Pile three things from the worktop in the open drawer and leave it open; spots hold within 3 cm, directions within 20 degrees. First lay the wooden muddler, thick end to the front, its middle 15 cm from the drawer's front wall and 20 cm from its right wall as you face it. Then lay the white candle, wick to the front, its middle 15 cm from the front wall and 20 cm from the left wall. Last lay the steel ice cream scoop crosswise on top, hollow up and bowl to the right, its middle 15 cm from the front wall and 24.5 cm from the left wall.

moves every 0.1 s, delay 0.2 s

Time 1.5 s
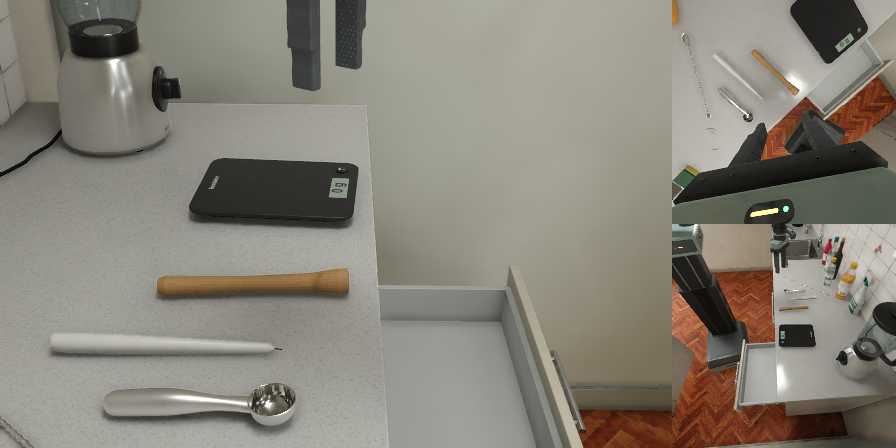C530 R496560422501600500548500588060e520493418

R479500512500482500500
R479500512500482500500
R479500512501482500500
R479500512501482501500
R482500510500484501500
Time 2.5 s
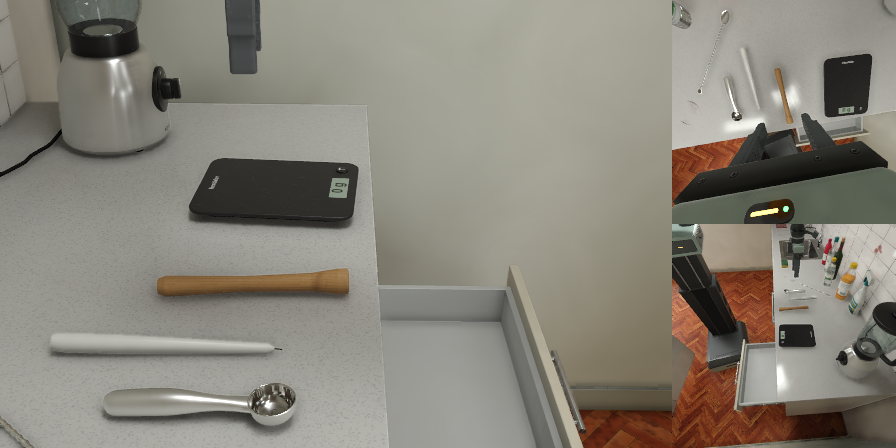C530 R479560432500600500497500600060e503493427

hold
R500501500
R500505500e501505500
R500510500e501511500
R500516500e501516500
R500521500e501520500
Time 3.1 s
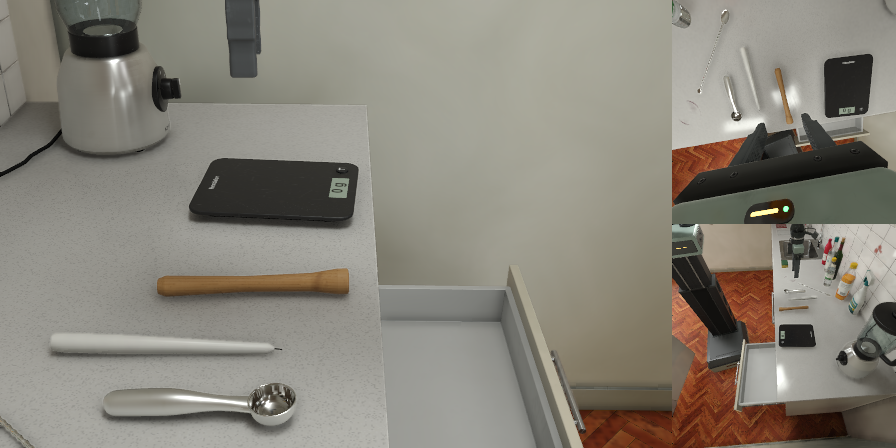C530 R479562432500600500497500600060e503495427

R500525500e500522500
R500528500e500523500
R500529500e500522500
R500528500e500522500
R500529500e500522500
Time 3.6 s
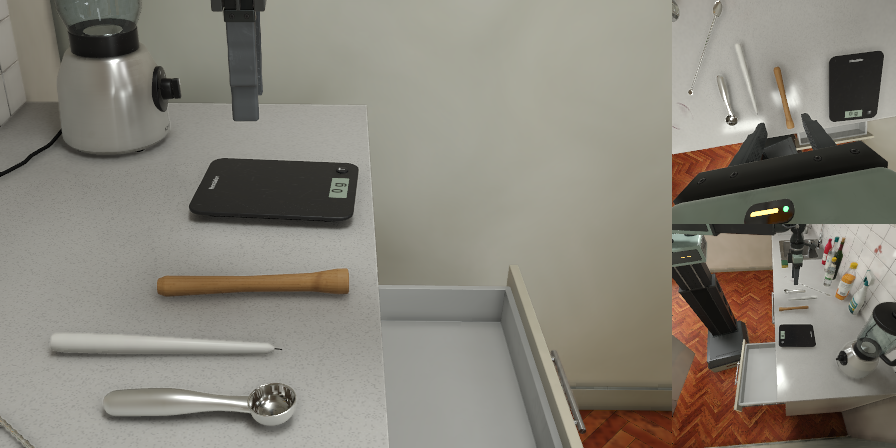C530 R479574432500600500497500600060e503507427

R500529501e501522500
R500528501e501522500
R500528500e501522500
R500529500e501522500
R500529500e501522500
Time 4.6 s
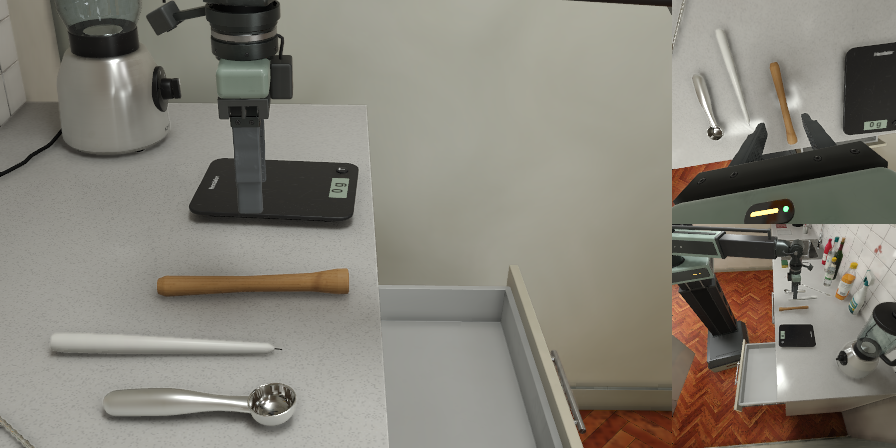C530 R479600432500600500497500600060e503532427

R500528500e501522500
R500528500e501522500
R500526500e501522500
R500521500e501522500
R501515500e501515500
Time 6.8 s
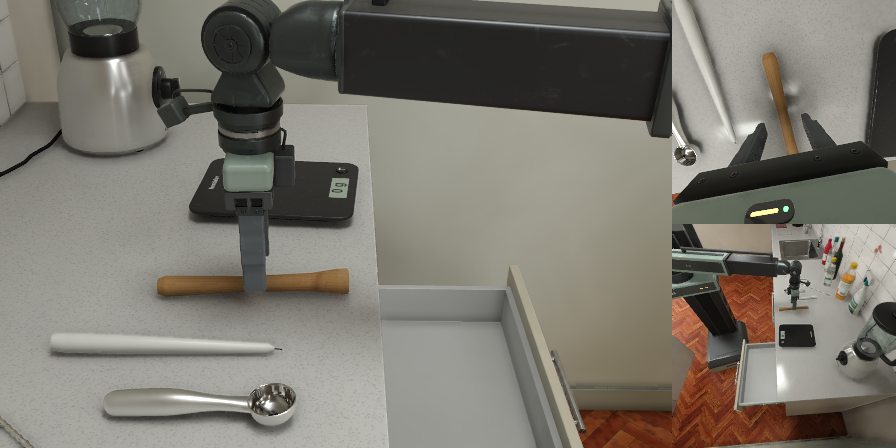C530 R479625432500600500497500600060e503558427

hold
hold
R500499500500500500460
R500499500500500500460
R500499500500500500460
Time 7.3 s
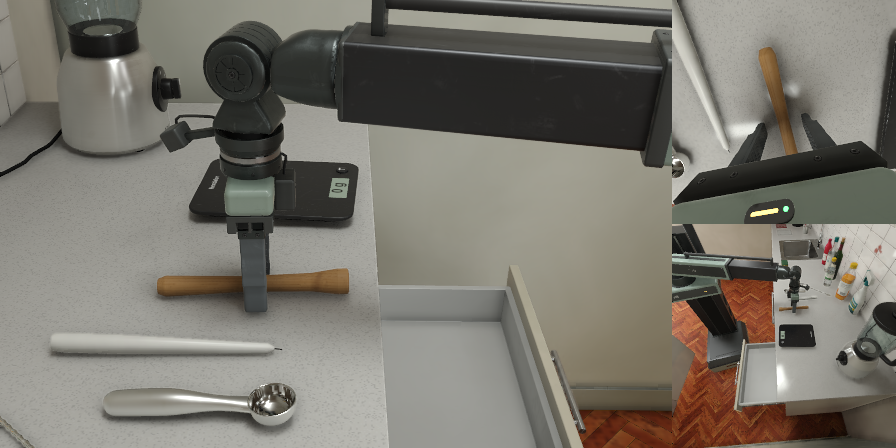C530 R479627432500600500497500600060e503560427

hold
hold
R500500500500500500467
hold
hold
hold
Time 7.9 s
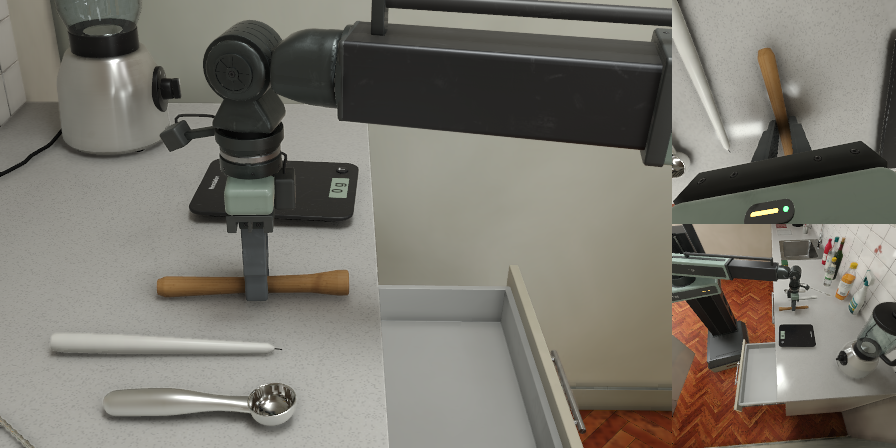C530 R479627432500600500497500600018e503560427

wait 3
R500499500
R500494500e501494500
R500486500e501486500
R501478500e501480500
R501474500e501478500
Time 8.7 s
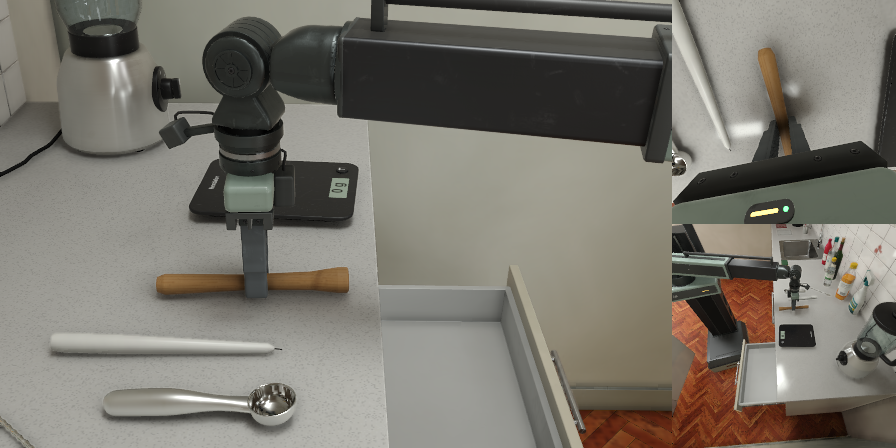C530 R479625432500600500497500600018e503557427

R500474500e500477500
R500479500e500479500
R500487500e500488500
hold
hold
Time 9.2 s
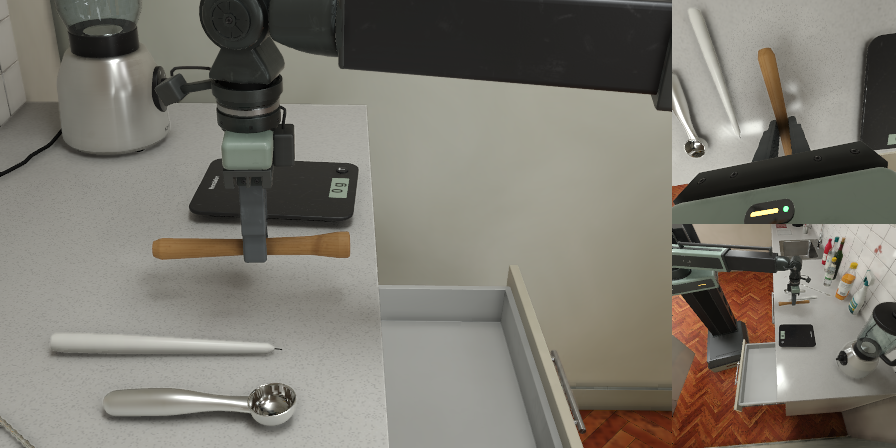C530 R479614432500600500497500600018e503547427

R500501500
hold
hold
R506500507
R514500517
R523500529
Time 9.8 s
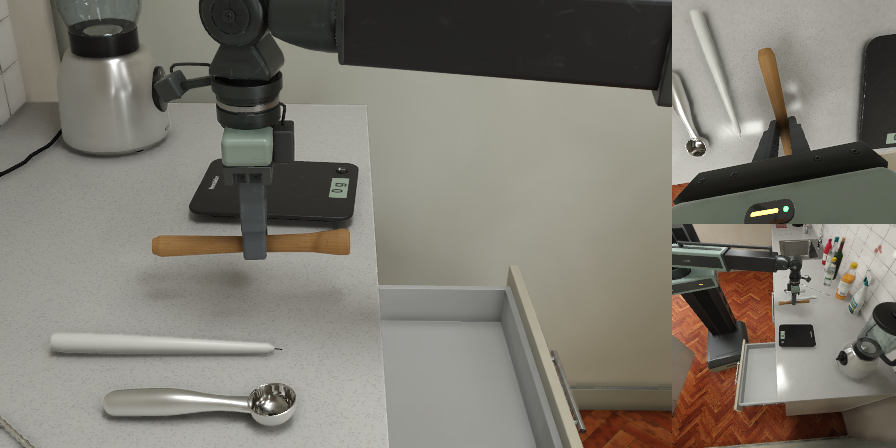C530 R480614433500600500497500600018e504547428

R530500537500501500500
R534500542
R536500543
R535500543
R535500543
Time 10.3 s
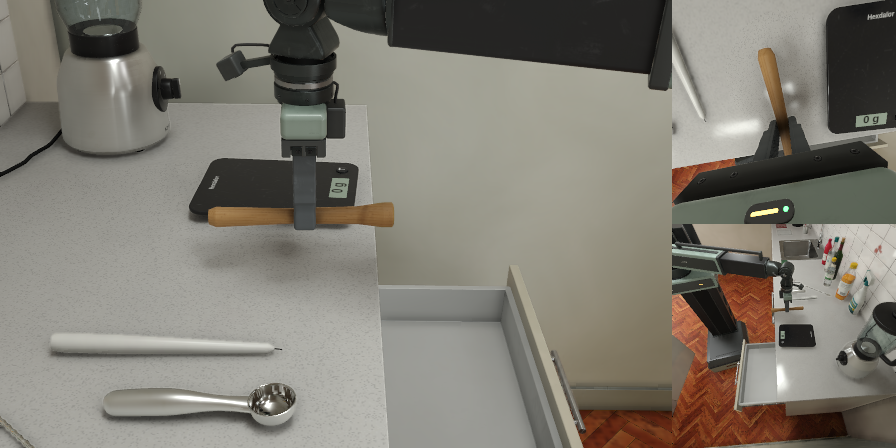C530 R496614453500600499498501600018e519547444

R535500544
R535500543500501500500
R535500543
R535500543501501499500
R534500542501501499500
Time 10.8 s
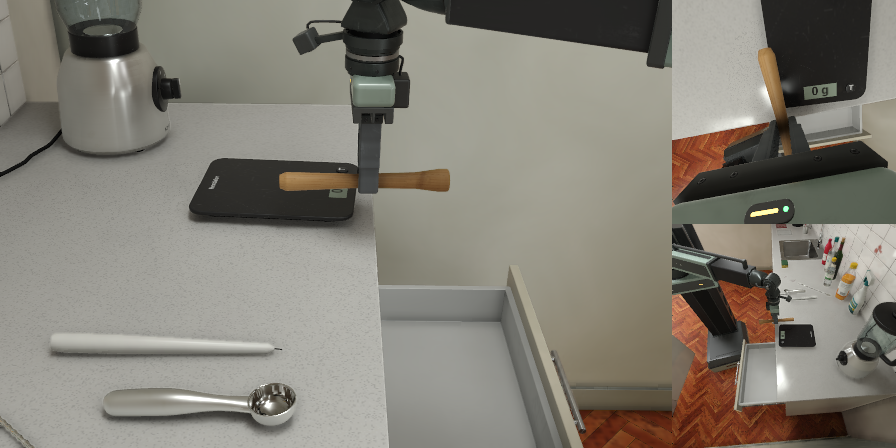C530 R517614478499600499499501600018e537547464

R534500542
R535500543
R535500543500501500500
R535500543
R535500543
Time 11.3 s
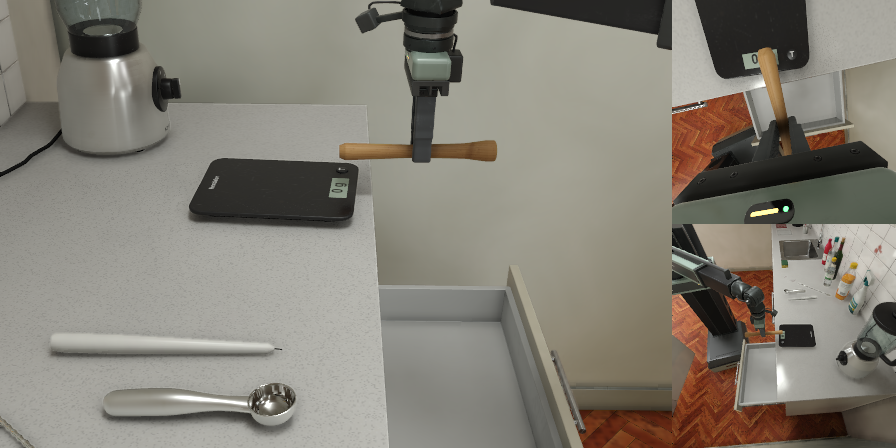C530 R534614499499600499500501600018e553547484

R529500536501501499500
R521500526
R512500514
R504500505
hold
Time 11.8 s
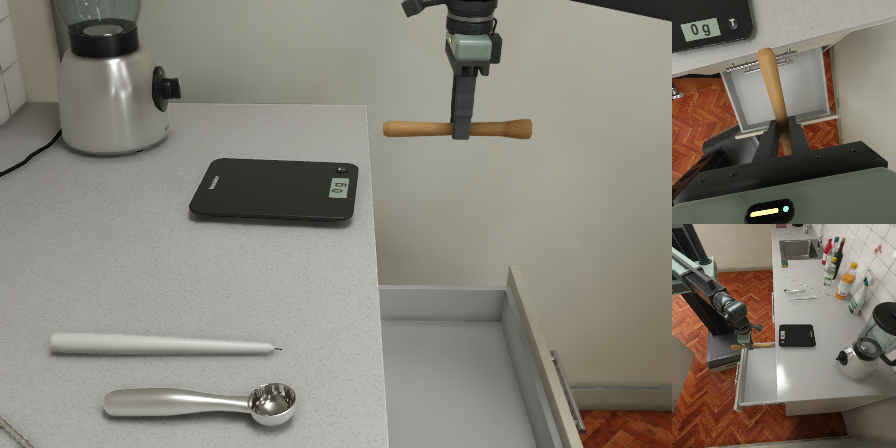C530 R547614516500600499501501600018e564547498

hold
hold
R500501500
R500504500
R500507500e500508500
R500510500e500511500
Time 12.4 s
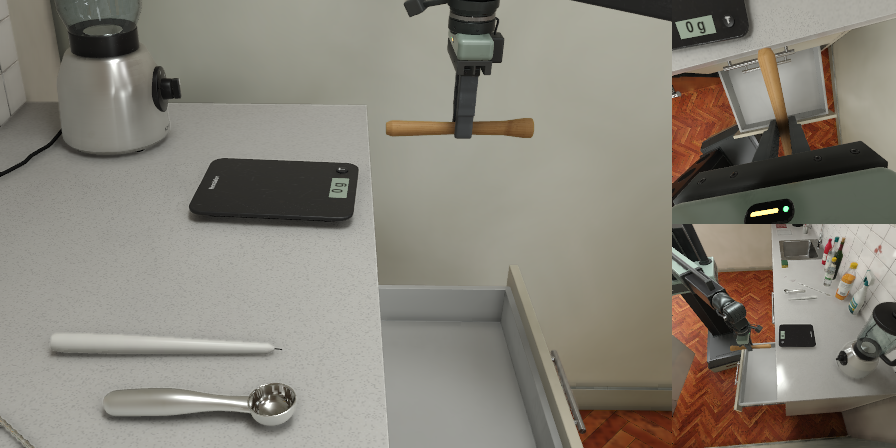C530 R547615516500600499501501600018e564547498

R500514500e500514500
R500517500e500518500
R500520500e500519500
R500522499e500521500
R500525499e500522500
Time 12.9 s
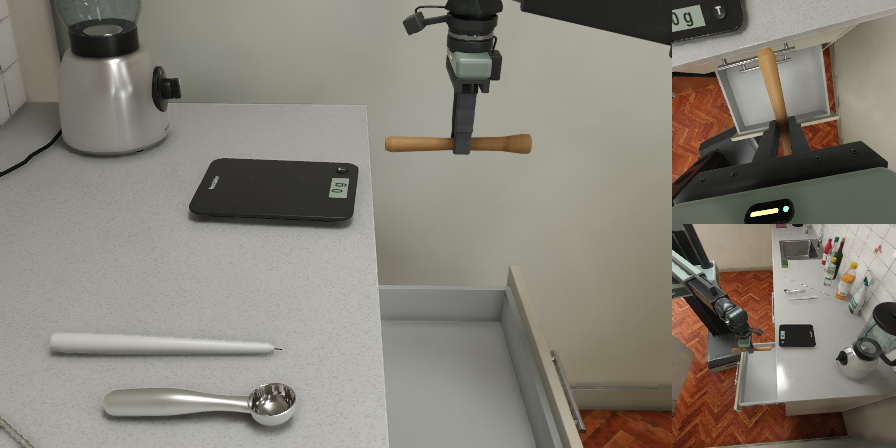C530 R547623516500600499501501600018e564555498

R500528500e500522500
R500529500e500522501
R500528500e500522500
R500528500e500522500
R500529500e500522500
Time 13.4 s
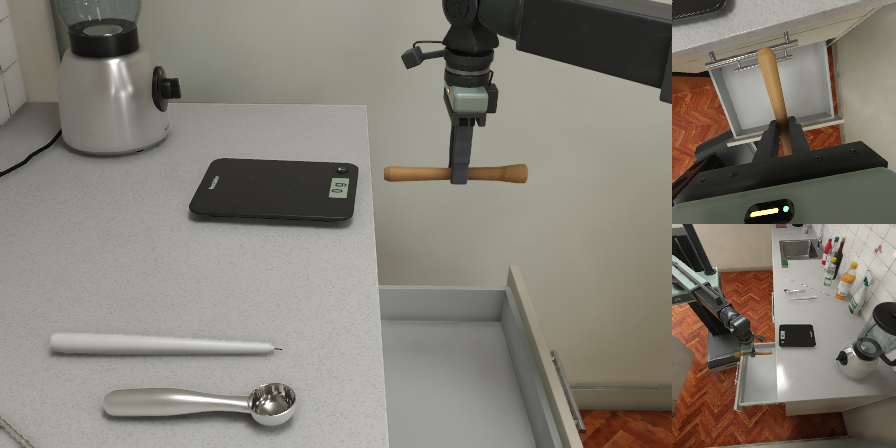C530 R547636516500600499501501600018e564568498

R500528500e500522500
R500528500e501522500
R500528500e501522500
R500528500e501522500
R500528500e500522500
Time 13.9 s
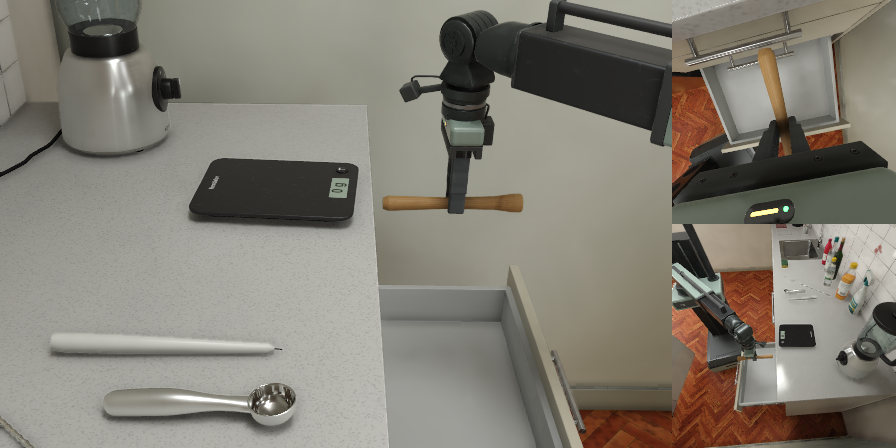C530 R547649516500600499501501600018e564581498

R500528500e501522500
R500529500e501522500
R500529500e501522500
R500528500e501522500
R500528500e501522500
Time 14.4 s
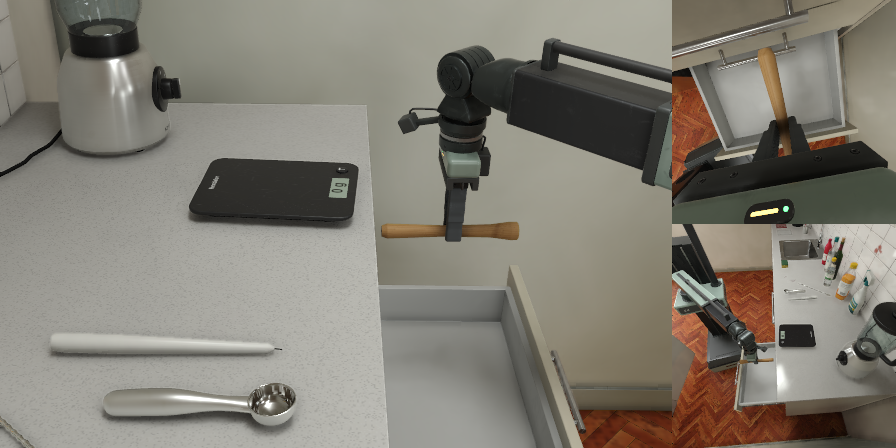C530 R547660516500600499501501600018e564593498

R500528500e501522500
R500528500e501522500
R500529500e501522500
R500529500e501522500
R500529500e501522500
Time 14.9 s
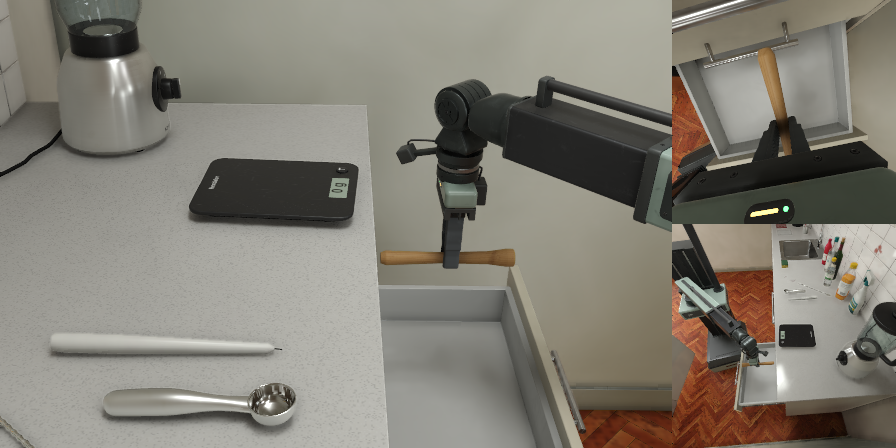C530 R547674516500600499501501600018e564606498

R500528500e501522500
R500528500e501522500
R500529500e501522500
R500528500e501522500
R500528499e501522500
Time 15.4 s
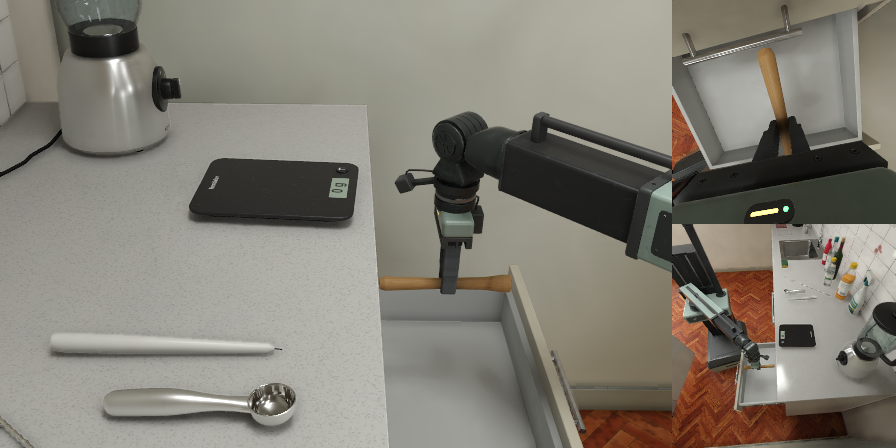C530 R547685516500600499501501600018e564618498

R500528499e501522500
R500529500e501522500
R500529500e500522500
R500528500e501522500
R500528500e501522500
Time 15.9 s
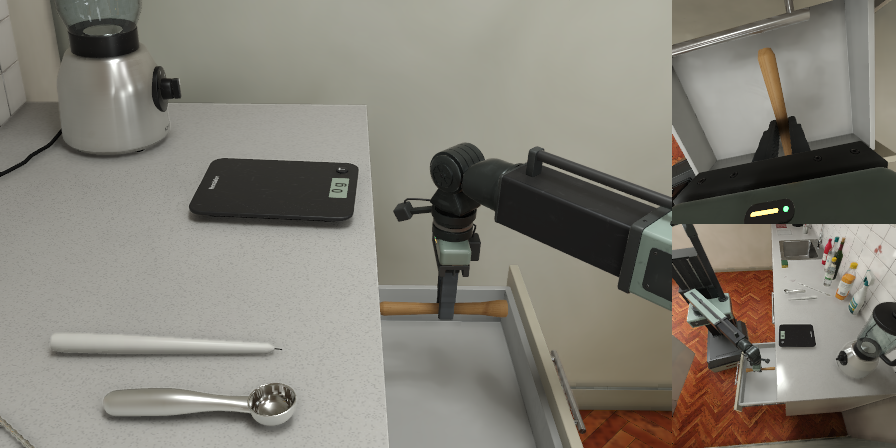C530 R547698516500600499501501600018e564631498

R500528500e501522500
R500526500e501522500
R500523500e501522500
R500518500e501518500
R500512500e501512500
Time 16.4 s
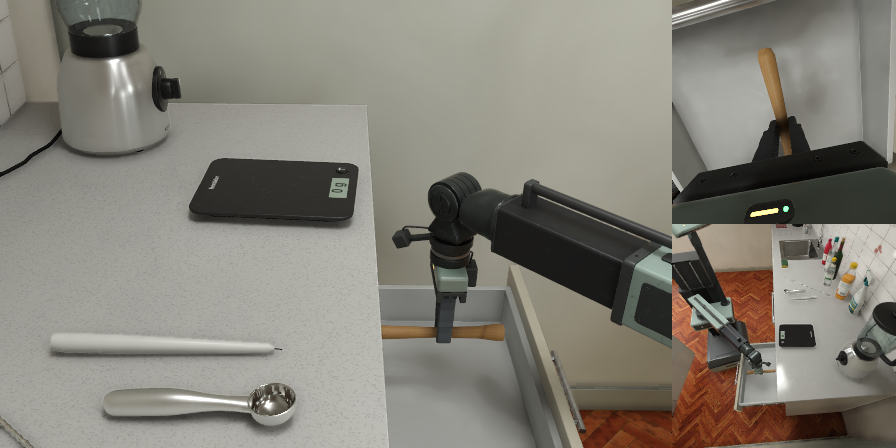C530 R547711516500600499501501600018e564643498

R500507500e501507500
hold
hold
hold
R500502500
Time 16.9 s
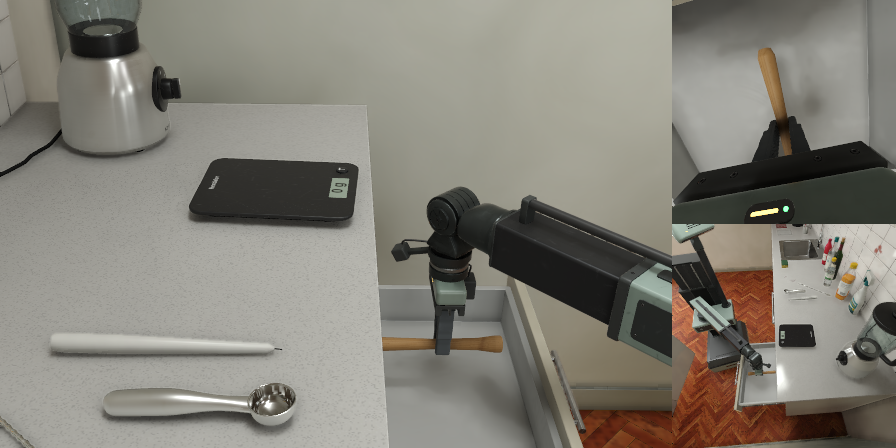C530 R547714516500600499501501600018e564647498

R500508500e501508500
R500516500e501516500
R500523500e501521500
R500527500e501522500
R500529500e501523500
R500528500e501522500
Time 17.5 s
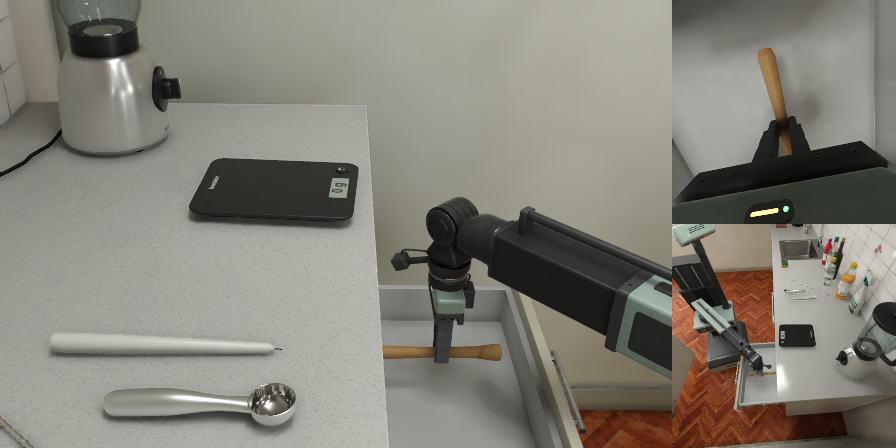C530 R547721516500600499501501600018e564655498

R500527500e501522500
R500523500e501522500
R500514500e501514500
hold
hold
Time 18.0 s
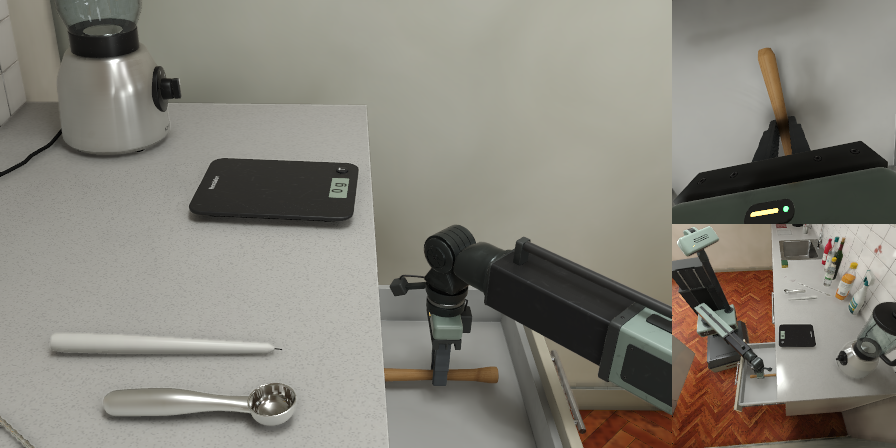C530 R547733516500600499501501600018e564667498

hold
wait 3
R500501500
R500502500
R500503500
R500504500
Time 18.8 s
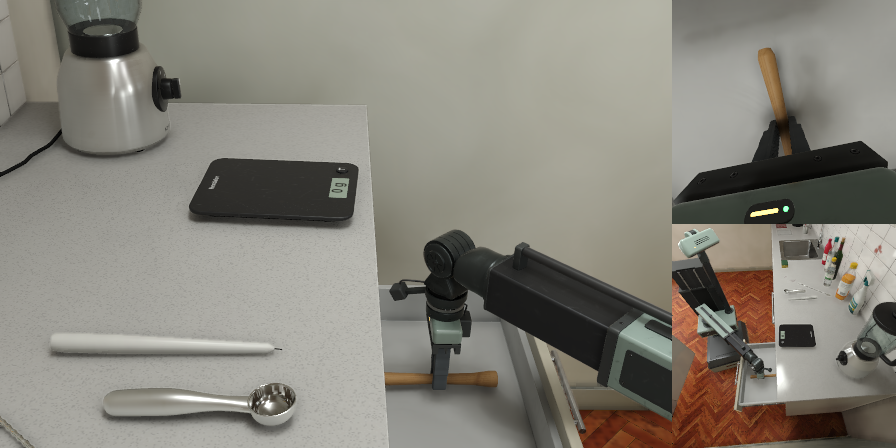C530 R547734516500600499501501600018e564667498

R500504500
R500504500
R501504500
R500500500
hold
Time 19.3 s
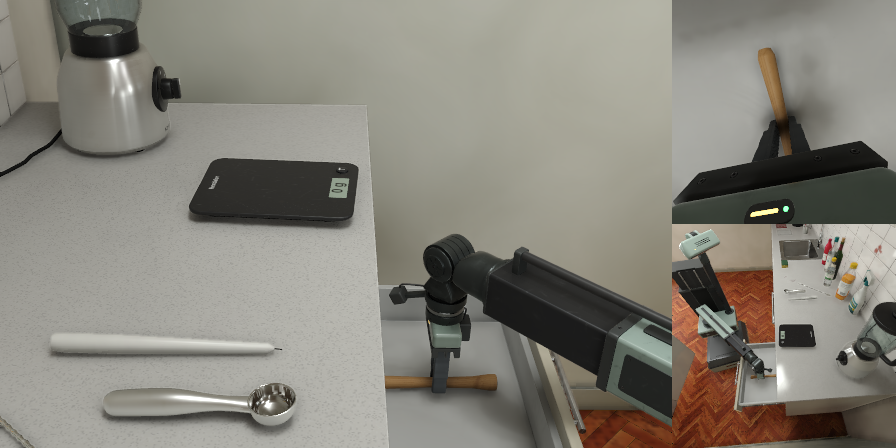C530 R547736516500600500501500600018e564669498

hold
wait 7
R500500500500500500540
R500500500500500500540
R500500500500500500540
R500500500500500500540
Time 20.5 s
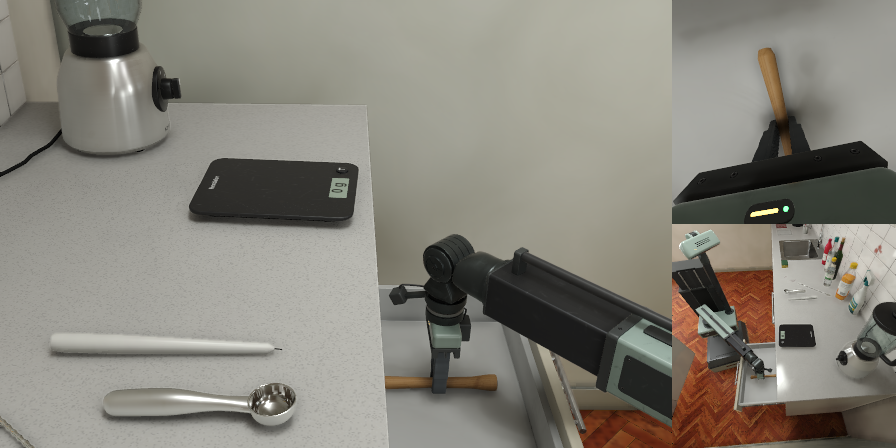C530 R547736516500600500501500600019e564669498

R500500500500500500510
hold
hold
hold
hold
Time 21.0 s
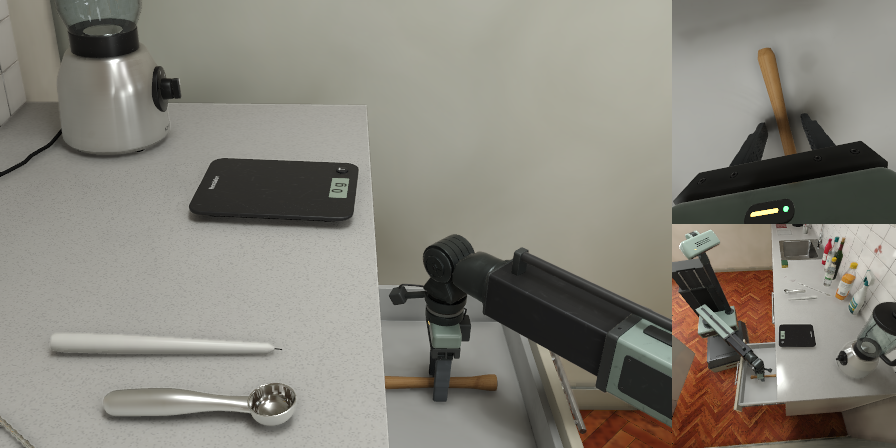C530 R547736516500600499501501600060e564669498

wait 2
R500498500
R500492500e500492500
R500484500e500484500
R500476500e500480500
R500472500e500478500
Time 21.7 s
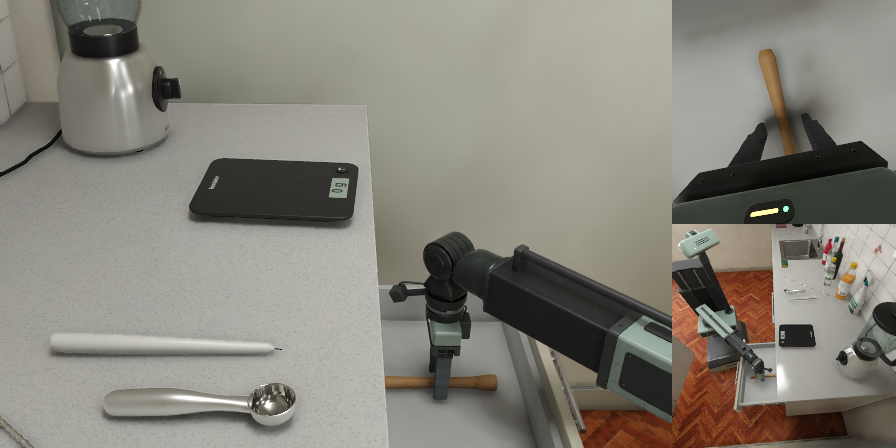C530 R547732516500600499501501600060e564665498

R500471500e500477500
R500471500e500478500
R500473500e500478500
R500479500e500479500
hold
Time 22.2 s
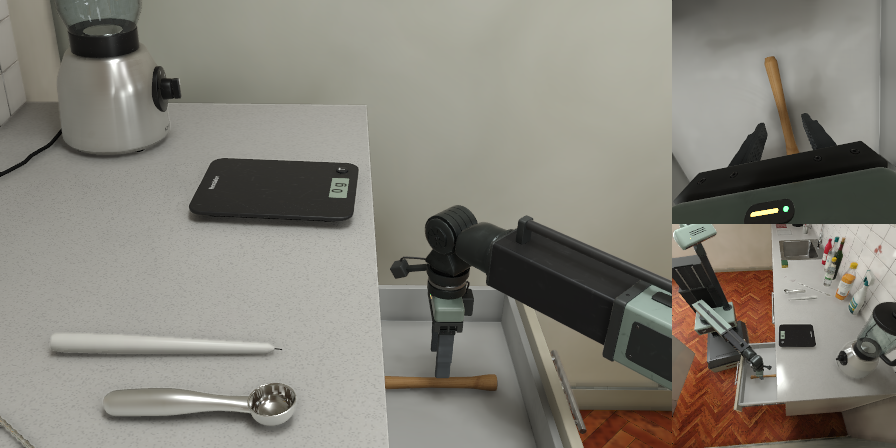C530 R547719516500600499501501600060e564653498

hold
R500501500
hold
hold
hold
R500498500
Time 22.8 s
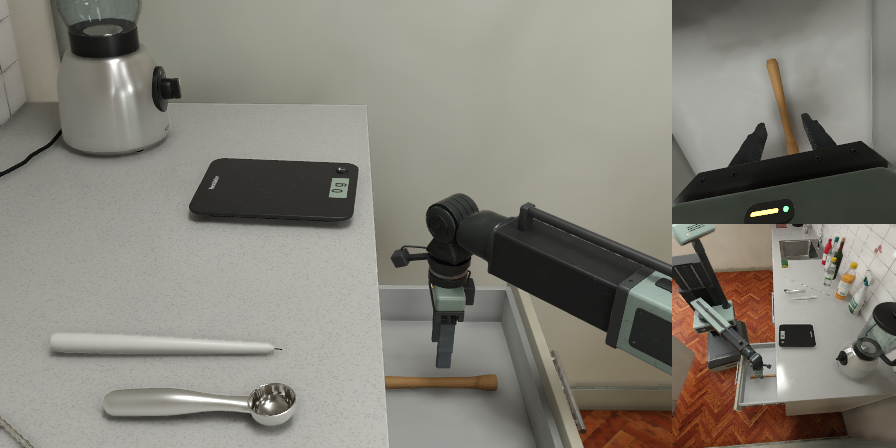C530 R547717516500600500501500600060e564650498

R500495500
R500492500e500492500
R500488500e500489500
R500485500e500485500
R500482500e500482500
R500479500e500480500
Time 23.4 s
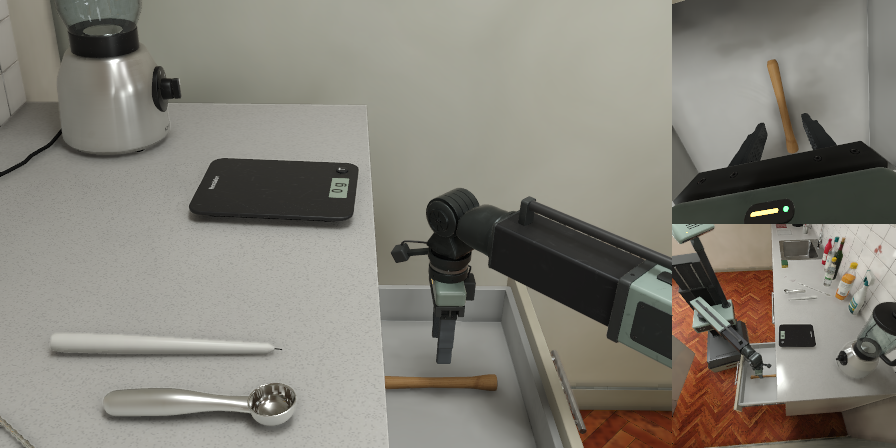C530 R547713516500600499501501600060e564645498

R500476500e500478500
R500473500e500478500
R500472500e500478500
R500470500e500478500
R500470500e500478500
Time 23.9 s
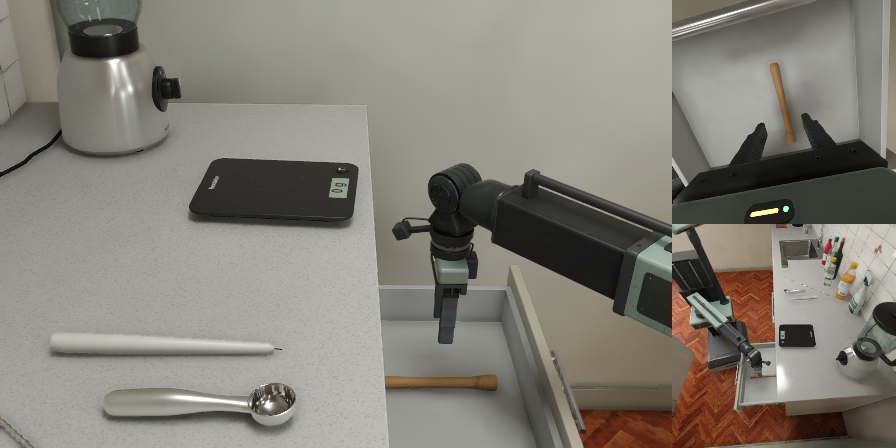C530 R547701516500600499501501600060e564633498

R500472500e500478500
R500471500e500478500
R500471500e500478500
R500471500e500478500
R500471500e500478500
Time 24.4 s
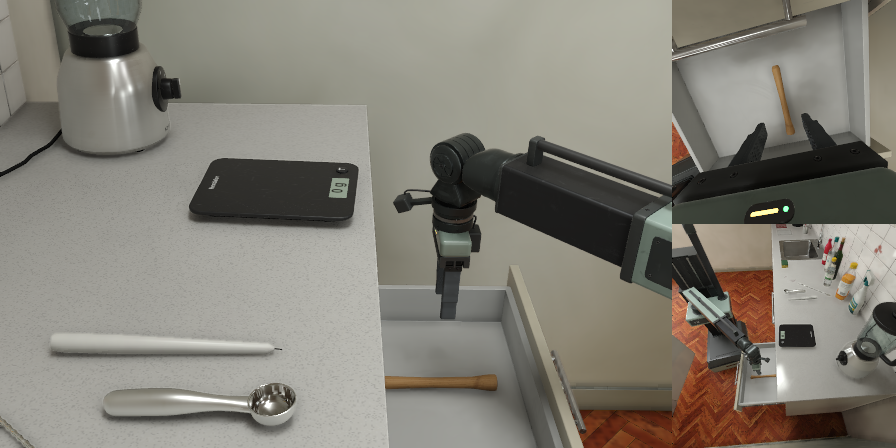C530 R547689516500600499501501600060e564621498

R500471500e500478500
R500471500e500478500
R500471500e500478500
R500470500e500478500
R500470500e500478500
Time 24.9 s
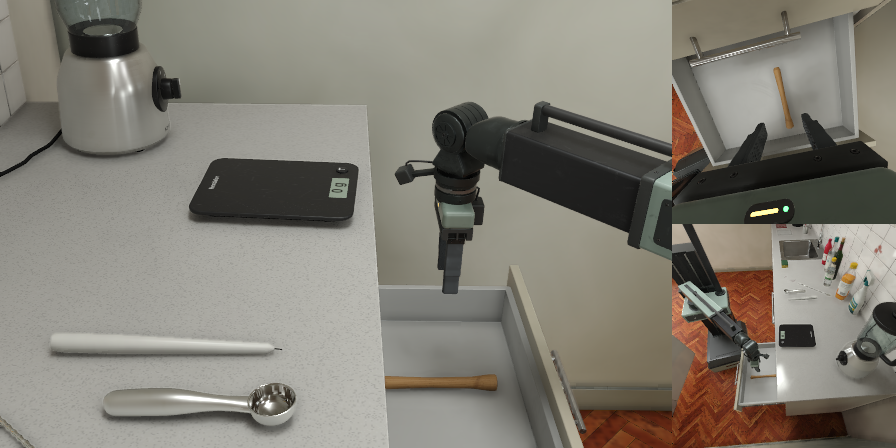C530 R547676516500600499501501600060e564608498

R500472500e500478500
R500471500e500478500
R500471500e500478500
R500471500e500478500
R500471500e500478500
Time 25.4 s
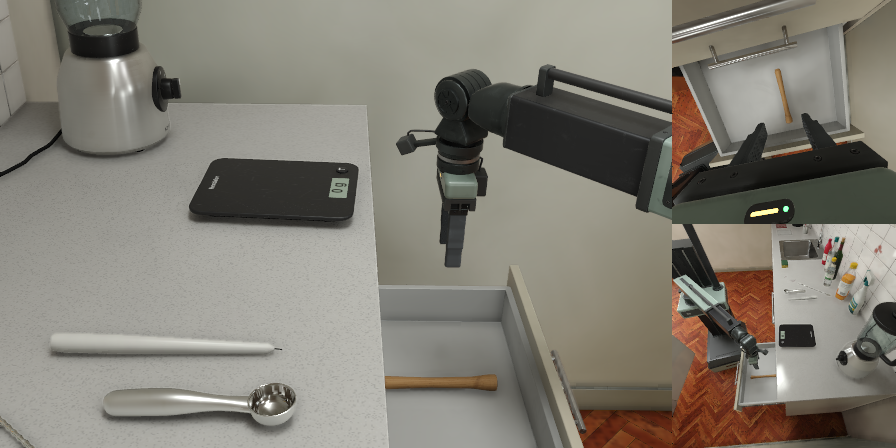C530 R547664516500600499501501600060e564596498

R500471500e500478500
R500471500e500478500
R500471500e500478500
R500472500e500478500
R501471500e500478500
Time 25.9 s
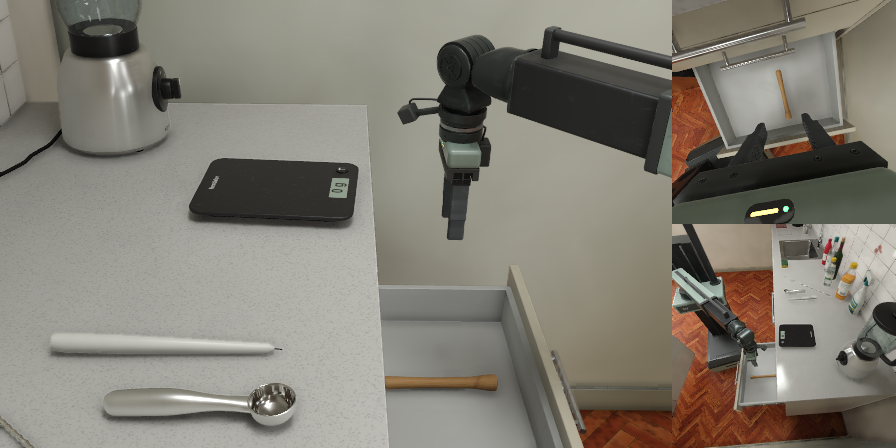C530 R547650516500600499501501600060e564583498

R501471500e500478500
R500470500e500478500
R500471500e500478500
R500471500e500478500
R500471500e500478500
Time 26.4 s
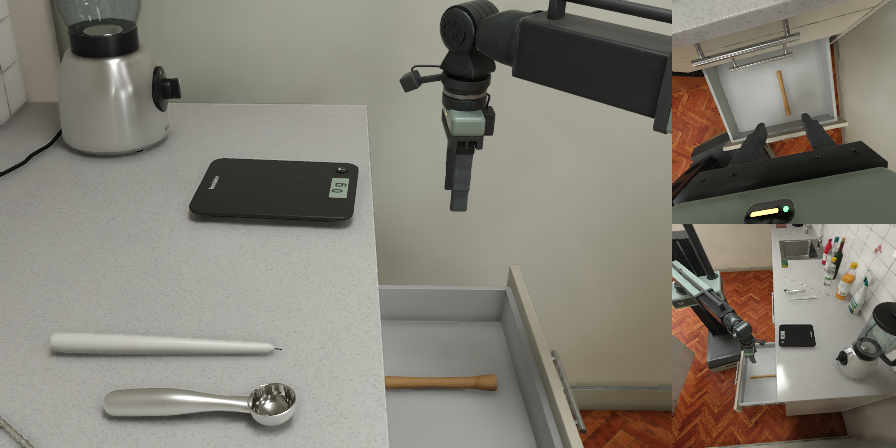C530 R547639516500600500501500600060e564571498

R500471500e500478500
R500472500e500478500
R500473500e500478500
R500475500e500478500
R500479500e500479500
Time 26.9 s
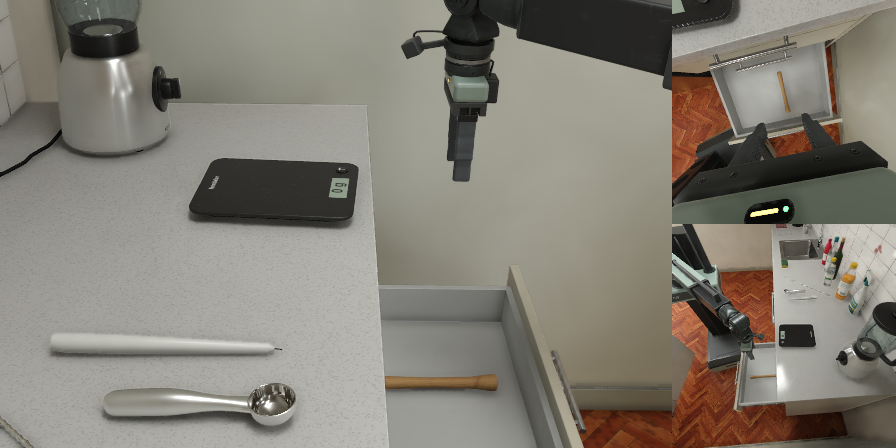C530 R547625516500600499501501600060e564558498

R500484500e500484500
R500489500e500489500
R500494500e500494500
R500497500e500497500
hold
